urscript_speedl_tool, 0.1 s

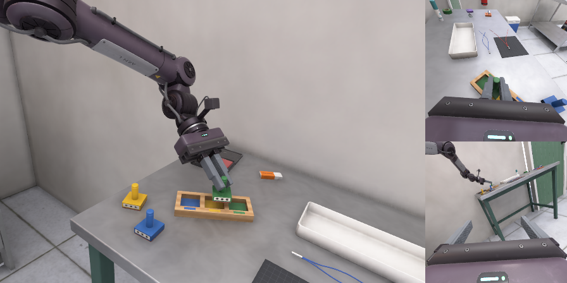R -524 380 27, 80 7 59, 55 27 -79, 110. L 60 306 473, 55 55 -63, -75 1 -66, 13. Camera 1176, 5 41 91, 99 -12 0

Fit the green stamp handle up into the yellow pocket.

speedl(in_tool([0.000, 0.000, 0.000, 0.00, 0.00, 0.00]), a=5) # right
rq_move(0) # right
speedl(in_tool([-0.042, 0.029, -0.001, 0.00, 0.00, 0.00]), a=5) # left
rq_move(255) # left
